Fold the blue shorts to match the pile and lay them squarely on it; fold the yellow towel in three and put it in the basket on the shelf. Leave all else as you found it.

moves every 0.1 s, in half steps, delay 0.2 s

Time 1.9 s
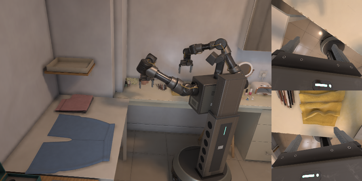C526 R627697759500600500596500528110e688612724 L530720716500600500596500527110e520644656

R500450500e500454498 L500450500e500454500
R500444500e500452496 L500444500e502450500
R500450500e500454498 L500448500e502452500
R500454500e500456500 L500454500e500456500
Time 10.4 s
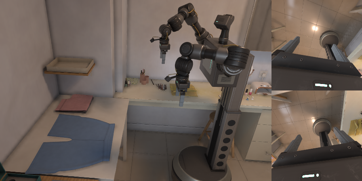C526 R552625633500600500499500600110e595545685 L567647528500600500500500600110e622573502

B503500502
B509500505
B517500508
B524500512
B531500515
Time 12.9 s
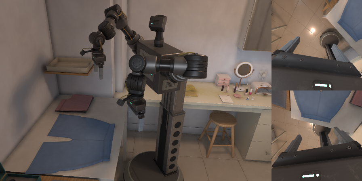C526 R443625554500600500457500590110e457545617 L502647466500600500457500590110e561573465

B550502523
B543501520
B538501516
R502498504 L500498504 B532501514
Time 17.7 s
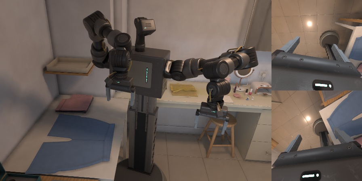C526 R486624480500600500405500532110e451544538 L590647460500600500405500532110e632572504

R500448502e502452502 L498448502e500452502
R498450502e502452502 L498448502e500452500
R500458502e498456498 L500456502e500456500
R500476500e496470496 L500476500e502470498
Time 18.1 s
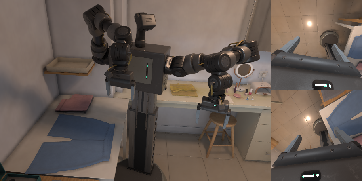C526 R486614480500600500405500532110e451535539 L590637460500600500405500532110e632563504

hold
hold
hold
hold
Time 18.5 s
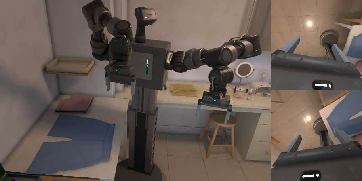C526 R486612480500600500405500532110e451531538 L590634460500600500405500532110e632559503

hold
hold
R500502500
R506506496498500498500
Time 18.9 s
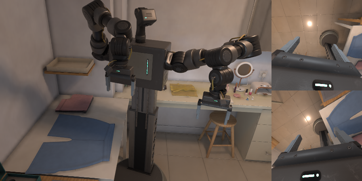C526 R486611480500600500405500532110e451531538 L590634460500600500405500532110e632559504

R514512493496500494500
R521518489496502492500
R529524485495504488500
R541530484493504484500
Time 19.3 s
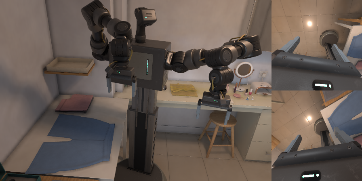C526 R489614478503600498406504532110e449533536 L590634460500600500405500532110e632559504

R551534481491506480500
R561534479489510473500
R571530479490512467500e465536470
R583524480490516461500
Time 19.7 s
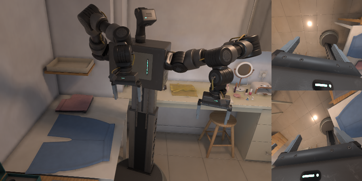C526 R499620475517598492409519536110e445539530 L590634460500600500405500532110e632559504

R593516481490520453500
R599504479493526446500
R601488479497532440500
R599468477501538430500
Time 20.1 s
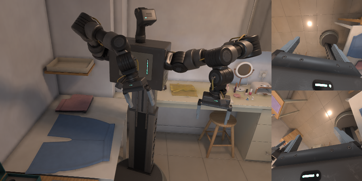C526 R517624470544588482425547546110e437549523 L590634460500600500405500532110e632559504

R591448474506544422500
R576426468512550415500
R554408461521554409500
R520394453529558401500
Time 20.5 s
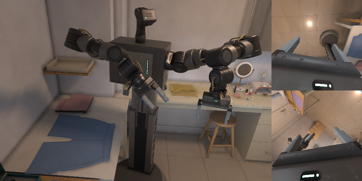C526 R536614465575557466474572565110e428566516 L590634460500600500405500532110e632559504

R483386441537562394500
R441390431544562388500
R396402423548566382500
R352426419552566378500
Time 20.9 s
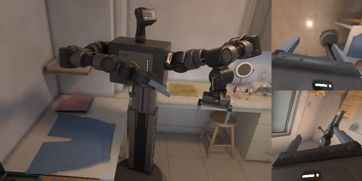C526 R534592453580511440550544575110e418588513 L590634460500600500405500532110e632559504

R312458419556568373500
R276498423561572367500e461630528
R251546436561574365500e466626536
R232594453561580357500e472630547
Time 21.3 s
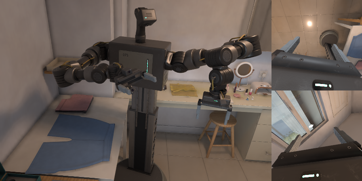C526 R499583437539488409580456540110e409614516 L590634460500600500405500532110e632559504

R231634475555582355500e479624551
R252654498547584360500e485604551
R281656519536584372500
R312646535524584385500
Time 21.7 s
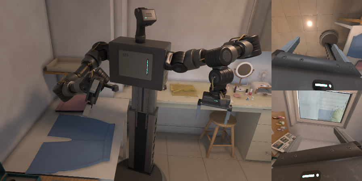C526 R446607431484517403507402482110e405639526 L590634460500600500405500532110e632559504

R333640548515584397500
R351628555509584406500e490550544
R367620561504582414500e496550542
R376616570502584422500e496546542
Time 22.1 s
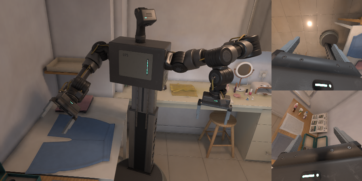C526 R412635439459551424430430491110e403653536 L590634460500600500405500532110e632559504

R390608575499584430500e496540540
R404600577499582440500e496536538
R414596582499580446500e496534538
R426590582500578454500e496530538
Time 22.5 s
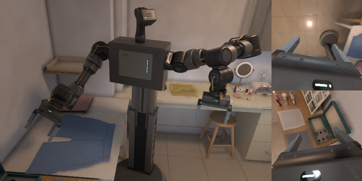C526 R389658454454574450412472539110e403662544 L590634460500600500405500532110e632559504

R434584583500574460500e496526536
R444578581500570464500e496526536
R452570580502566468500e498524532
R460560574503560474500e499520528
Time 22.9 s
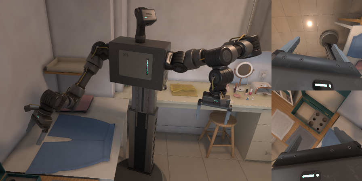C526 R375675471459587473439496579110e403668552 L590634460500600500405500532110e632559503

R467554568503554480500e499516526
R473548563503550482500e499516526
R477540555505542486500e499512520
R482534547505536488500
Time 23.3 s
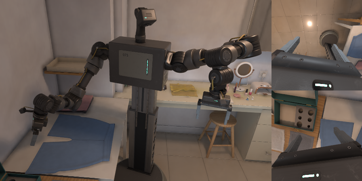C526 R368687485466594490475502597110e403672558 L590634460500600500405500532110e632559504

R486526537502528492500
R491520530502522494500
R495512520502514496500
R498506510502508498500
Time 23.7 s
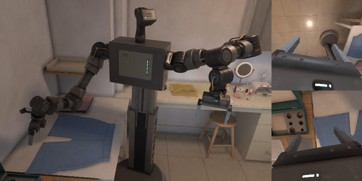C526 R365693493471596498496501600110e402674561 L590634460500600500405500532110e632559504

hold
hold
hold
L500500500
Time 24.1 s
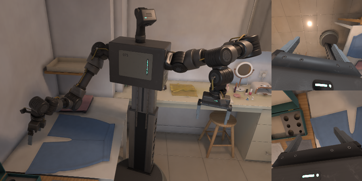C526 R365694495472596500500500600110e401674561 L590634460500600500405500532110e632559504

L498502496498502498500
L495504490498506496500
L489508483496510494500
L483512475495512490500e473500473
L478516469495516488500e466504464
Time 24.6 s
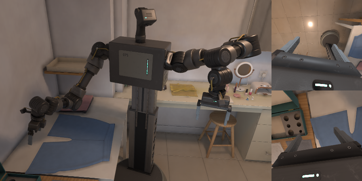C526 R365693495472596500500500600110e401674561 L589635458502600499407503536110e630558502

L472522465495520488500e456504458
L462528462493524486500e450506453
L452536460491526486500e442514449
L440544459493530486500e435522443
